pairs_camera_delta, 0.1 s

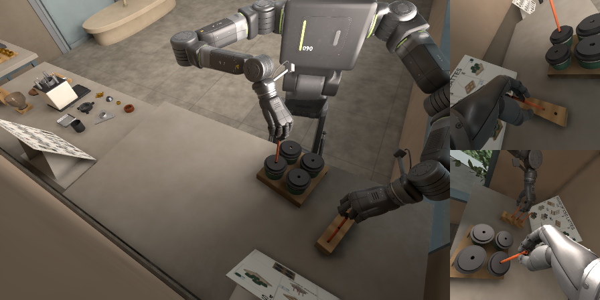R 179 -51 773, 9 64 76, 48 64 -60, 1, tips 15 37 124, 24 54 125, 6 52 125, -10 40 64, -22 39 58. L 383 182 703, 9 63 77, 100 -3 -8, 25, tips 15 -27 125, 24 -67 125, 6 -67 125, -10 -40 66, -22 -39 59. Base. Camera 847, -9 -62 -78

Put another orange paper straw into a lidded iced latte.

R: position x=+0 y=+0 z=+0 grip=-1 thumb thumb_x=+0 thumb_y=+2 thumb_z=-1 index index_x=+0 index_y=-1 index_z=+0 middle middle_x=+0 middle_y=+0 middle_z=+0 ring ring_x=+0 ring_y=+0 ring_z=+0 little little_x=+0 little_y=+0 little_z=+0 | L: position x=+0 y=+0 z=+0 grip=-9 thumb thumb_x=+0 thumb_y=-5 thumb_z=-1 index index_x=+0 index_y=+4 index_z=+0 middle middle_x=+0 middle_y=+4 middle_z=+0 ring ring_x=+0 ring_y=+0 ring_z=+0 little little_x=+0 little_y=+0 little_z=+0 | base forward=+0 left=+0 turn_left=+0.0
